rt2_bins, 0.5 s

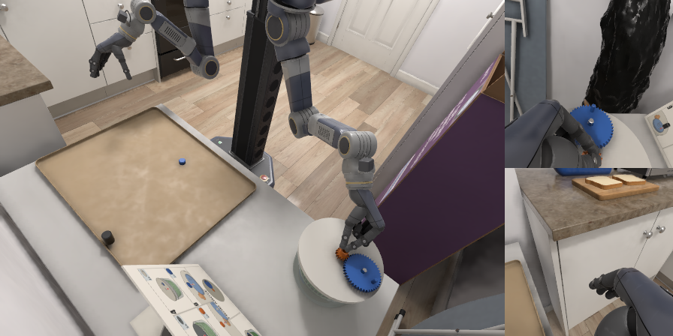R 448 -200 159, 33 39 -86, 67 -74 -7, 96, tips 15 -12 123, 21 106 124, 4 106 125, -13 107 122, -28 104 102. L 375 704 159, 72 5 -70, 19 -98 12, 0, tips 15 -38 125, 18 -49 125, 6 -44 68, -10 -41 60, -21 -40 55. Base. Camera 787 674 726, -55 -37 -75, -68 72 14

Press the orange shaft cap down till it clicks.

0 128 127 128 128 128 128 0 128 128 128 128 128 128 128 128 128 128 128 128 128 128 128 127 127 120 128 128 128 255 129 122 125 129 134 126 128 128 124 129 127 125 128 127 126 128 128 128
